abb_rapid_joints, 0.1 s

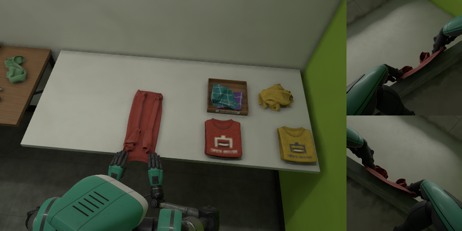R joints 42 35 -94 87 -82 -72 132, 514 -62 760, 90 20 -39, 38 8 92, 96, tips 15 -8 124, 21 102 125, 4 104 125, -13 103 122, -28 101 104. L joints 22 35 -68 89 -98 -58 133, 507 78 760, 90 -20 -40, -39 9 -92, 96, tips 15 8 124, 21 -103 125, 4 -104 125, -13 -103 122, -28 -102 104. Torso joints 231. Base. Camera -201 -216 2262, 57 4 -82, 10 -100 2
T_ROB_R: MoveAbsJ [42.4,35.1,-93.7,87.3,-81.6,-72.0,132.2], vmax, fine, tool0;
T_ROB_R: g_MoveTo 96.0;
T_ROB_R: Set_thumb [14.9,-8.1,124.2];
T_ROB_R: Set_index [21.1,102.3,125.3];
T_ROB_R: Set_middle [3.8,103.9,125.3];
T_ROB_R: Set_ring [-12.5,102.8,121.8];
T_ROB_R: Set_little [-27.9,100.7,104.3];
T_ROB_L: MoveAbsJ [22.5,35.4,-67.5,89.5,-98.2,-57.6,132.8], vmax, fine, tool0;
T_ROB_L: g_MoveTo 96.0;
T_ROB_L: Set_thumb [14.7,8.2,124.2];
T_ROB_L: Set_index [21.3,-103.1,125.0];
T_ROB_L: Set_middle [3.6,-104.3,125.0];
T_ROB_L: Set_ring [-12.9,-103.1,121.6];
T_ROB_L: Set_little [-27.9,-101.8,103.7];
Set_torso [231.3];
Set_base [0.0,0.0,0.0];

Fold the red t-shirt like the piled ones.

T_ROB_R: MoveAbsJ [42.3,35.2,-93.8,87.2,-81.3,-71.7,132.2], vmax, fine, tool0;
T_ROB_R: g_MoveTo 81.2;
T_ROB_R: Set_thumb [14.9,-8.3,124.5];
T_ROB_R: Set_index [21.2,98.0,127.1];
T_ROB_R: Set_middle [3.9,94.2,125.7];
T_ROB_R: Set_ring [-12.5,102.3,121.8];
T_ROB_R: Set_little [-28.1,102.0,104.0];
T_ROB_L: MoveAbsJ [22.4,35.4,-67.6,89.4,-98.0,-57.4,132.7], vmax, fine, tool0;
T_ROB_L: g_MoveTo 93.5;
T_ROB_L: Set_thumb [14.7,8.4,124.5];
T_ROB_L: Set_index [21.3,-107.5,122.9];
T_ROB_L: Set_middle [3.7,-98.1,125.9];
T_ROB_L: Set_ring [-12.9,-103.3,121.5];
T_ROB_L: Set_little [-27.5,-101.4,103.7];
